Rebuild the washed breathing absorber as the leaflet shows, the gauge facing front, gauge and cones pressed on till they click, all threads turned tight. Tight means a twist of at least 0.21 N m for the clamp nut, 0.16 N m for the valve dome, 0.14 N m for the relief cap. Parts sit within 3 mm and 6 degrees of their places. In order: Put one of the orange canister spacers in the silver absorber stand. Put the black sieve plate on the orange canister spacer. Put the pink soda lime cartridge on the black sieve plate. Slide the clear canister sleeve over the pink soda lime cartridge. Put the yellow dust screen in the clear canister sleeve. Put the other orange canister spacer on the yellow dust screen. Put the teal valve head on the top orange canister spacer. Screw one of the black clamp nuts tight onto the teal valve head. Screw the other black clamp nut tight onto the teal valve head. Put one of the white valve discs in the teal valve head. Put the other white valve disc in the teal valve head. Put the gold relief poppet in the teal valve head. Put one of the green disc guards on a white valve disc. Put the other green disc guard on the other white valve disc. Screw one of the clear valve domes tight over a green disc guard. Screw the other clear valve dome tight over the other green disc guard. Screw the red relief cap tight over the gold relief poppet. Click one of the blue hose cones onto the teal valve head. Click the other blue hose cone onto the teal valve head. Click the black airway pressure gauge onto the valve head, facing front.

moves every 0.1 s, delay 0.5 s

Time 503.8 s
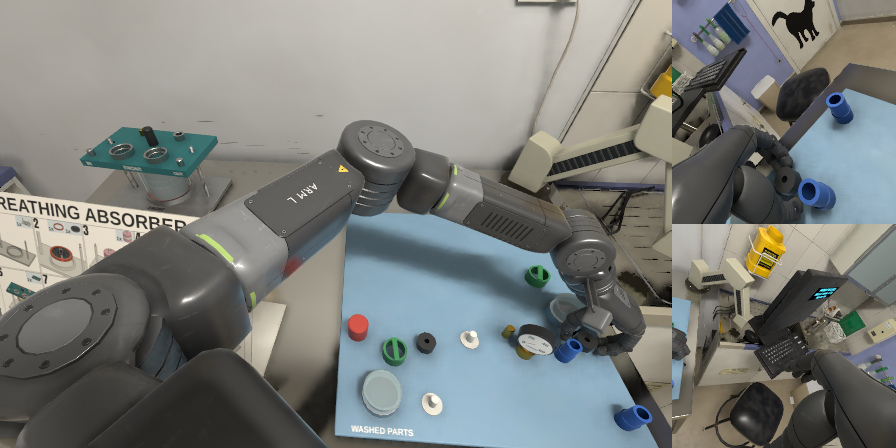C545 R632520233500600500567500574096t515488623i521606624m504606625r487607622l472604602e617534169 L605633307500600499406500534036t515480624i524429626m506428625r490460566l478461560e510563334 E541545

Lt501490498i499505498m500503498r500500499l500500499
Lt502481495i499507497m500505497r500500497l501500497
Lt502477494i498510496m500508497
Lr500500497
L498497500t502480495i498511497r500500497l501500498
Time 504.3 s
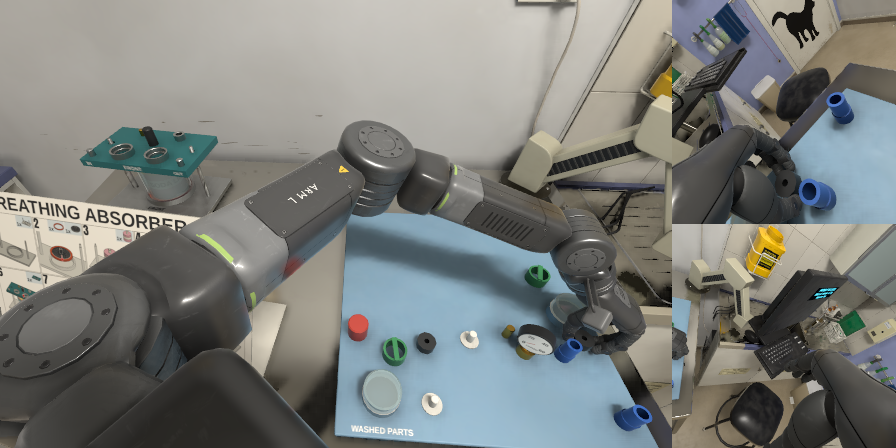C545 R632520233500600500567500574096t515488623i521606624m504606625r487607622l472604602e617534169 L605633307500600500406500534026t515477625i524436626m506435626r490460566l478461560e510564334 E541545

L498488500m500509497l501500498
L498477500r500500497l500500498e498483502
L496463501t502481495i498512496r500500497l500500498
L492454503500499500500
L485453505500496500500m499509497r500499497l500499498
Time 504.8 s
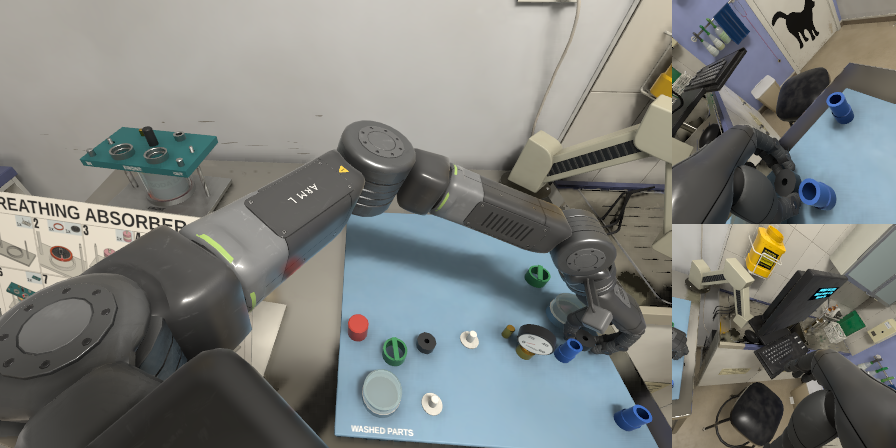C545 R632520233500600500567500574096t515488623i521606624m504606625r487607622l472604602e617534169 L605633307500600500406500534023t515475624i524437625m506435625r490460563l479461557e510564334 E541545

L477457508500492500500e478465511
L470466511500487500500
L466474513500483500500m500508497r499499499l500499499
L463483514499481500500
L460489516499481500500
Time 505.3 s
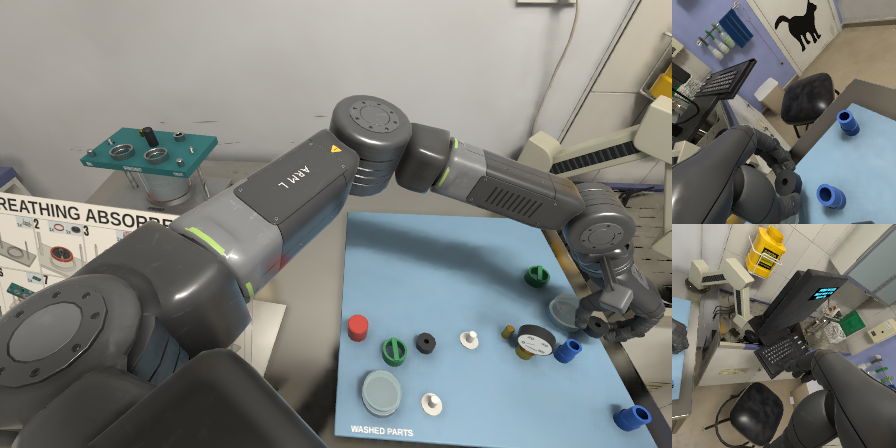C545 R632520233500600500567500574096t515488623i521606624m504606625r487607622l472604602e617534169 L604620308500600500406500533023t515475624i525437626m507435625r491460559l479461554e507555336 E541545

L459493516500481501500r500498499l500499499e466481507
L459495516500481501500e467484505
L460496516500481500500e467490505
L459497516500481500500e466495505
L459496516500481500500e466496504
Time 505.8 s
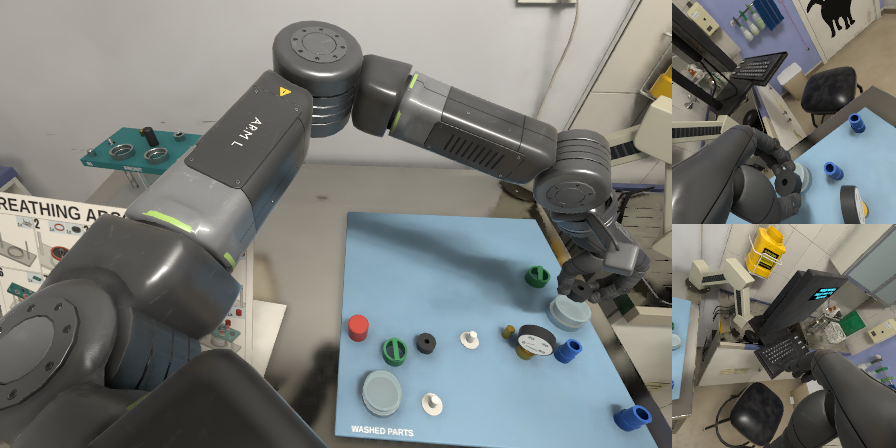C545 R632520233500600500567500574096t515488623i521606624m504606625r487607622l472604602e617534169 L589603314501600500400501509023t515475624i525437626m506436625r490459557l478459552e492538342 E541545

L458497516499481501500e467498502
L459497516499481501500e467499501
L459497516500481500500e466500500
L460496516500481500500e467501499
L459497516500481501500e466502498
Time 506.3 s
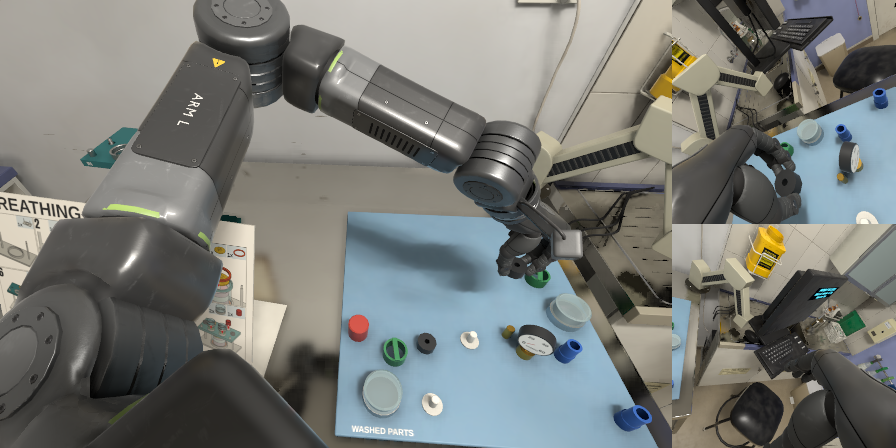C545 R633520233500600500567500574096t515488623i521606624m504606625r487607622l472604602e617534169 L568601323501600500403501474023t515475624i525437626m506436625r490457556l478458551e473531346 E541545

L459498516500482501500e468503496
L459497516500481501500
L460496516500481501500
L460497516500481500500
L459497517500481500500
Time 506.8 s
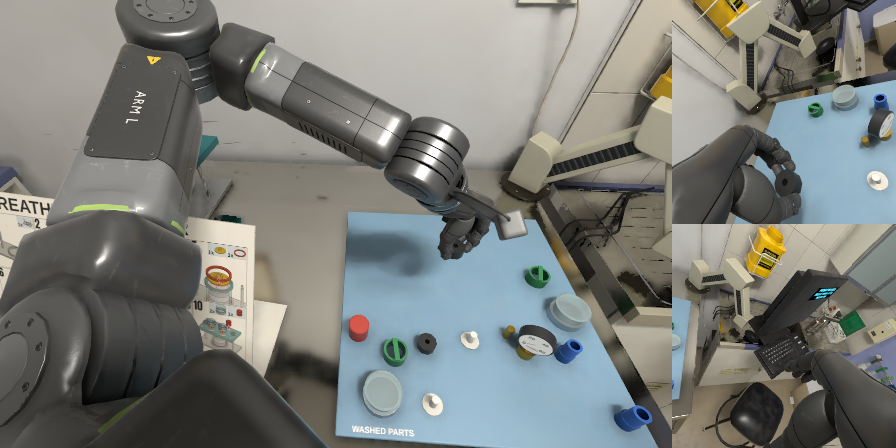C545 R633520233500600500567500574096t515488623i521606624m504606625r487607622l472604602e618534169 L546600332501600499419501442023t515475624i525437626m506436625r490457556l478458551e454531347 E541545

L460497517500482501500
L460497516500482501500e470508488
L460497516500481501500
L460497516500481501500
L460497516500481501500
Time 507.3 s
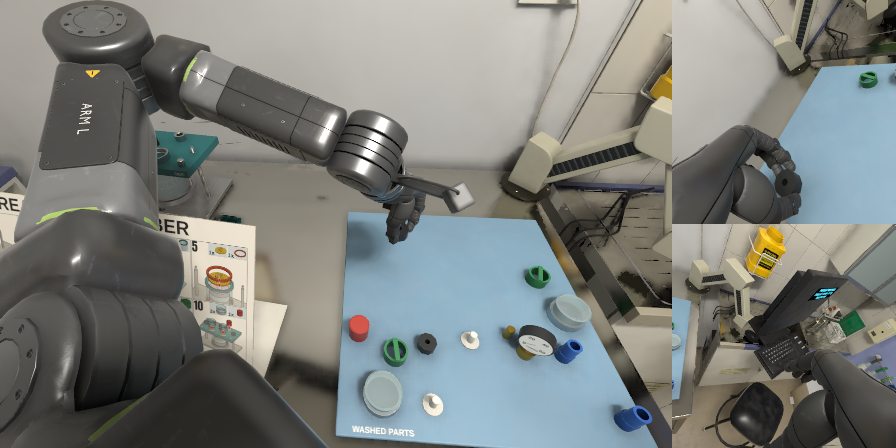C545 R633520233500600500567500574096t515488623i521606624m504606625r487607622l472604602e618535169 L525599341501600500444501417023t515475624i525437626m506436625r490457556l478458551e436535344 E541545

L461497516500481500500
L461497516500482500500t503480494
L463500516500483501500
L466503514500485501500
L478510509500491501500
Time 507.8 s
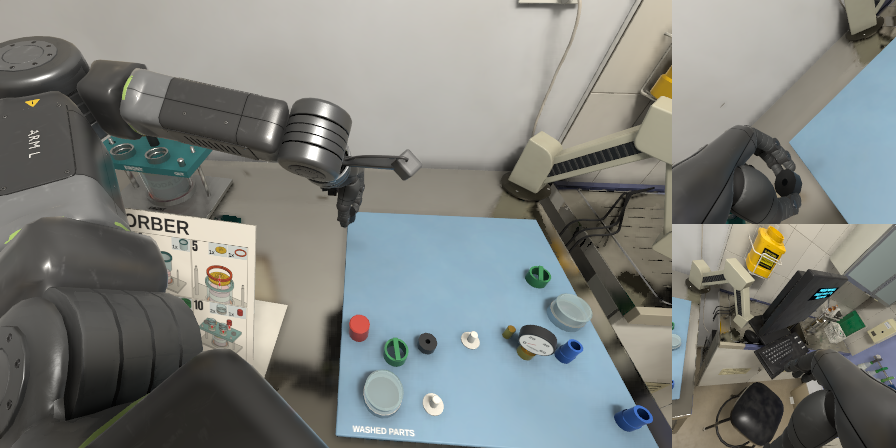C545 R633520233500600500567500574096t515488623i521606624m504606625r487607622l472604602e618534169 L503597350501600500476500403023t515475624i525437626m506436625r490457556l478458551e418542338 E541545

L490514504
L497510502
L500503501501500500500
L501500500
hold
